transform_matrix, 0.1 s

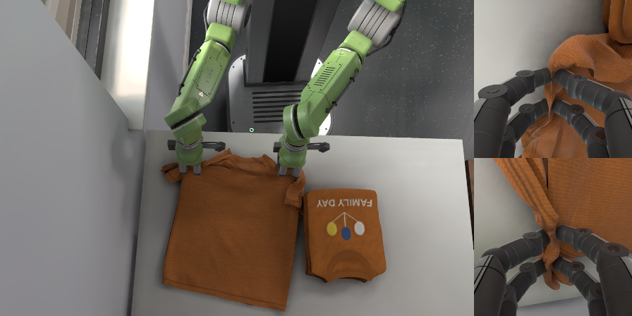R 424 -327 54, 17 -4 -98, 98 -6 17, 0, tips 17 -6 148, 18 10 148, -18 6 148, -18 -9 148. L 444 -66 54, 19 -3 -98, 98 -7 19, 0, tips 18 9 146, 18 -8 147, -18 -9 147, -18 6 147. Base. Camera 705 -216 1203, -25 1 -97, 5 100 0
right matrix: 0.069 0.983 0.172 0.424 0.997 -0.063 -0.041 -0.327 -0.030 0.175 -0.984 0.054; gripper: 0.000; thumb: 0.017 -0.006 0.148; index: 0.018 0.010 0.148; middle: -0.018 0.006 0.148; ring: -0.018 -0.009 0.148
left matrix: 0.072 0.980 0.188 0.444 0.997 -0.067 -0.032 -0.066 -0.019 0.189 -0.982 0.054; gripper: 0.000; thumb: 0.018 0.009 0.146; index: 0.018 -0.008 0.147; middle: -0.018 -0.009 0.147; ring: -0.018 0.006 0.147
base: 0.000 0.000 0.000

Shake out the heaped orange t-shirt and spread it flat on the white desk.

right matrix: 0.067 0.994 0.082 0.388 0.998 -0.066 -0.018 -0.324 -0.012 0.083 -0.996 0.037; thumb: 0.018 0.021 0.132; index: 0.018 -0.027 0.124; middle: -0.018 -0.029 0.124; ring: -0.018 0.027 0.124
left matrix: 0.070 0.994 0.085 0.408 0.997 -0.070 -0.013 -0.063 -0.007 0.085 -0.996 0.036; thumb: 0.019 -0.014 0.133; index: 0.018 0.027 0.125; middle: -0.018 0.027 0.124; ring: -0.018 -0.029 0.124
